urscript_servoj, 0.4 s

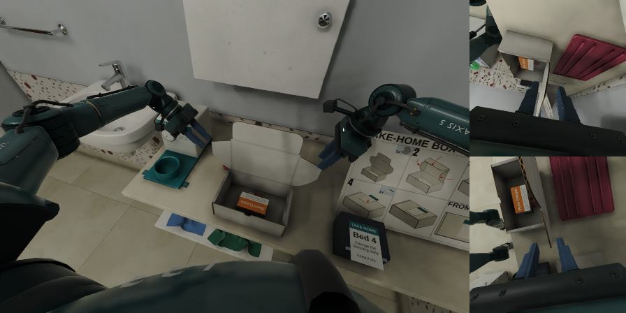R joints 85 28 -92 76 -80 71 -44, 544 -80 229, 0 33 -94, 100 0 0, 32. L joints 68 47 -79 52 130 -79 -98, 551 288 189, -1 -74 -68, 100 -1 0, 32. Torso joints 425. Base. Head 19 46. Camera 105 26 634, 66 23 -72, 33 -94 0
servoj([1.4765, 0.4944, -1.5985, 1.3319, -1.3952, 1.2342, -0.7758]) # right
rq_move(181) # right
servoj([1.1925, 0.8235, -1.3823, 0.9030, 2.2756, -1.3726, -1.7059]) # left
rq_move(182) # left
set_torso([0.425])
set_base([0.000, 0.000, 0.0000])
set_head([0.3340, 0.8003])

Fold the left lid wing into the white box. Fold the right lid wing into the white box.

servoj([1.4143, 0.4438, -1.6164, 1.2697, -1.4257, 1.1791, -0.8052]) # right
servoj([1.1413, 0.7911, -1.3777, 0.9370, 2.2588, -1.2966, -1.6913]) # left
set_base([0.000, 0.000, -0.0001])
